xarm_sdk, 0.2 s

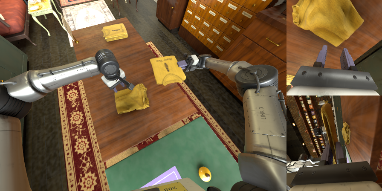R 614 -313 105, -5 100 0, 0 0 -100, 13. L 512 77 127, 1 1 -100, -57 82 0, 40. Base. Head -10 64. Camera 221 -11 570, 43 -8 -90, -17 -98 0
right.set_servo_cartesian([613.9, -312.5, 104.6, -90.1, 0.0, 3.1])
right.set_gripper_position(116)
left.set_servo_cartesian([512.4, 76.9, 126.6, 179.9, 0.7, -145.5])
left.set_gripper_position(360)
base.move(0.0, 0.0, 0.0)
head.move(-10.0, 64.0)

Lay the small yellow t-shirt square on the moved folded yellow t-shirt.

right.set_servo_cartesian([606.5, -315.2, 91.6, -90.1, 0.0, 4.1])
right.set_gripper_position(8)
left.set_servo_cartesian([517.5, 71.0, 130.6, 179.9, 0.7, -153.0])
head.move(-10.2, 63.9)
